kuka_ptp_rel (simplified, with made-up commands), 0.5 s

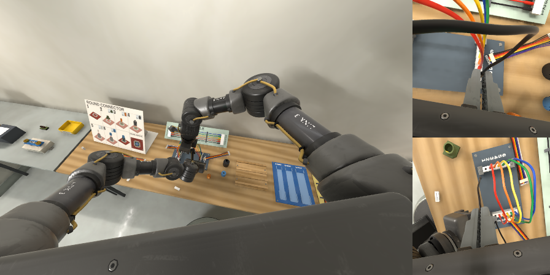R joints 83 -1 -111 80 -56 -6 100, 512 43 201, 8 20 -98, 95 -32 1, 2. L joints 53 11 -111 85 -9 -56 101, 502 -18 72, 59 -26 -76, -41 -91 -1, 5. Torso joints 922. Base. Camera 123 -10 829, 59 -8 -80, -14 -99 0

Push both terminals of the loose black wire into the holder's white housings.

R: GRIP(0.0)
L: PTP_REL {A1 -0.30, A2 -0.44, A3 -0.39, A4 -1.87, A5 0.83, A6 1.33, A7 -0.47}
L: GRIP(0.0)
